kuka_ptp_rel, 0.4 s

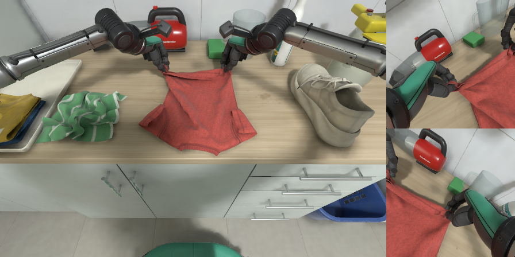R joints 86 40 -85 86 59 -49 51, 654 -109 928, 7 21 -97, 99 11 10, 0, tips 17 43 122, 24 57 125, 6 55 124, -10 43 56, -22 42 51. L joints 82 39 -79 86 56 -51 51, 653 96 930, 7 -22 -97, -99 11 -10, 0, tips 16 -42 123, 24 -53 125, 5 -51 123, -10 -43 56, -22 -42 51. Torso joints 248. Base. Head 0 46. Camera 135 -1 1291, 60 0 -80, 0 -100 0

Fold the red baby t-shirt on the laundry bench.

R: PTP_REL {A1 -0.12, A2 -0.51, A3 -0.03, A4 -1.13, A5 0.50, A6 0.32, A7 -0.70}
L: PTP_REL {A1 -0.03, A2 -0.64, A3 -0.07, A4 -1.16, A5 0.34, A6 0.22, A7 -0.57}
